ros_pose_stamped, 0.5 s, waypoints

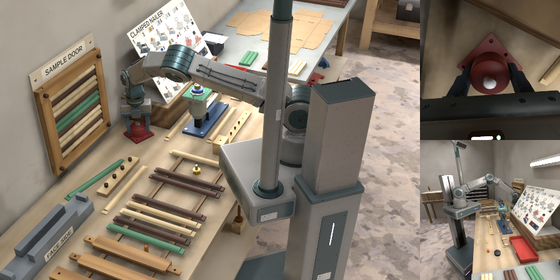R 527 418 29, 0 0 -100, -23 -97 0, 61. Base. Camera -1114 654 1179, 77 -24 -59, -31 -95 -1
pose: {position: {x: 0.5275, y: 0.4177, z: 0.0291}, orientation: {x: 0.993, y: -0.115, z: 0.001, w: 0.001}}
gripper: {position: 0.0606}
base: {forward: 0.0000, left: 0.0000, turn_left: 0.000}

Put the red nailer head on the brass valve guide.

pose: {position: {x: 0.5273, y: 0.4176, z: 0.0519}, orientation: {x: 0.993, y: -0.114, z: 0.001, w: 0.000}}
gripper: {position: 0.0493}
